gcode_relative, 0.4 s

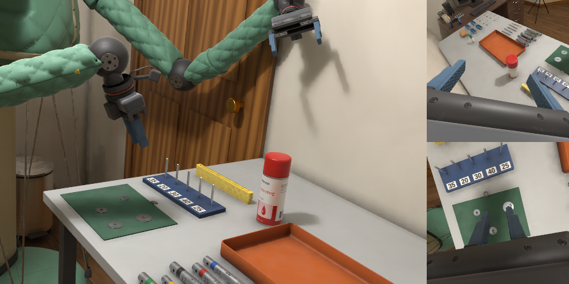R 590 -446 190, 32 25 -92, 71 -70 6, 29. L 899 -124 419, 23 -83 -51, -92 -1 -39, 110. Camera 963 -1548 570, -17 94 -30, 97 21 11

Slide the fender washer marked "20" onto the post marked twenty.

T1 G91 G1 X20.5 Y56.6 Z-64.0 A-5.8 B8.0 C0.8 S29.3
T2 G91 G1 X0.1 Y0.2 Z0.0
